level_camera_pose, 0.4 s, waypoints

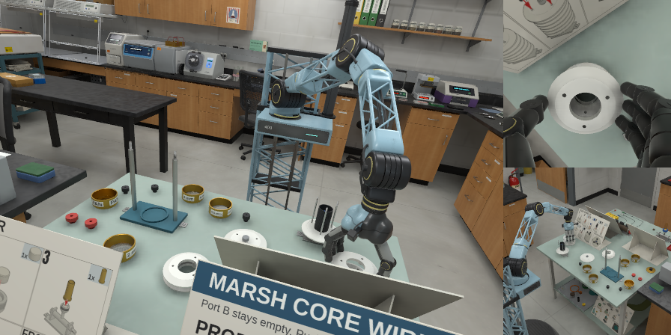R 336 545 620, 0 100 0, -69 0 73, 118, tips 0 -74 176, 30 60 178, 0 67 178, -30 60 178. Base. Camera 619, 5 43 90, 99 -11 0
R584636405500600500431500573118t500500500i500500500m500500500r500500500 B500500500

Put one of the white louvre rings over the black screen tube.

R583614407500600496419503558103t500516502i500492500m500489501r500491500
